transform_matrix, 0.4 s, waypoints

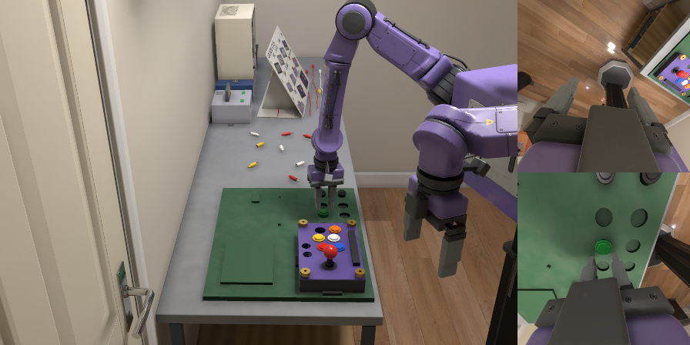R 322 -418 63, 0 1 -100, -99 16 0, 29. L 439 241 391, 0 0 -100, 0 -100 0, 94. Base. Camera 939 897 982, -27 -83 -49, -95 32 -2
right matrix: -0.161 -0.987 0.002 0.322 -0.987 0.161 0.005 -0.418 -0.005 -0.001 -1.000 0.063; gripper: 0.029
left matrix: 1.000 0.000 0.000 0.439 0.000 -1.000 0.000 0.241 0.000 0.000 -1.000 0.391; gripper: 0.094
base: 0.000 0.000 0.000

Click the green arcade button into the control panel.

right matrix: -0.178 -0.984 -0.006 0.318 -0.984 0.178 -0.001 -0.431 0.002 0.006 -1.000 0.050
left matrix: 1.000 0.000 0.000 0.439 0.000 -1.000 0.000 0.242 0.000 0.000 -1.000 0.390
